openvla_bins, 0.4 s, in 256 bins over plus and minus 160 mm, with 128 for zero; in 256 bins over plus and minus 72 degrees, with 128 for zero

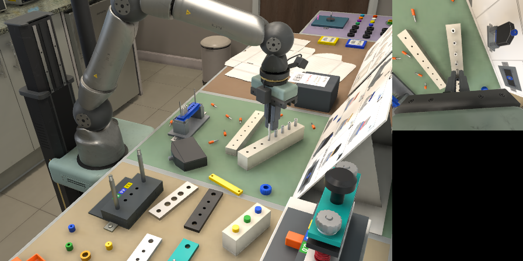R 193 -17 999, 6 84 53, 61 39 -69, 7. Camera 623, -6 -84 -54

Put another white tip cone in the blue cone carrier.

88 87 133 127 121 123 10
